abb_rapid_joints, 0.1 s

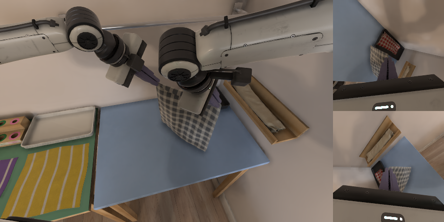R joints 112 8 -106 103 81 -101 27, 480 -91 282, 46 -44 -77, -74 30 -61, 3. L joints 95 49 -90 109 79 -57 -51, 557 110 282, 48 -39 -78, 74 -29 60, 2. Torso joints 386. Base. Head 8 48. Camera 148 11 593, 66 9 -74, 14 -99 0
T_ROB_R: MoveAbsJ [112.2,8.3,-106.2,103.4,81.0,-101.1,27.1], vmax, fine, tool0;
T_ROB_R: g_MoveTo 2.6;
T_ROB_L: MoveAbsJ [95.4,49.1,-90.3,109.4,79.1,-56.9,-50.6], vmax, fine, tool0;
T_ROB_L: g_MoveTo 2.0;
Set_torso [386.2];
Set_base [0.0,0.0,0.0];
Set_head [8.0,48.1];

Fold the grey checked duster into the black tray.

T_ROB_R: MoveAbsJ [114.6,10.0,-109.3,106.3,75.2,-98.4,24.2], vmax, fine, tool0;
T_ROB_R: g_MoveTo 1.5;
T_ROB_L: MoveAbsJ [96.6,49.3,-91.9,114.6,68.3,-55.8,-36.8], vmax, fine, tool0;
T_ROB_L: g_MoveTo 0.0;
Set_torso [387.7];
Set_base [-0.2,0.0,0.0];
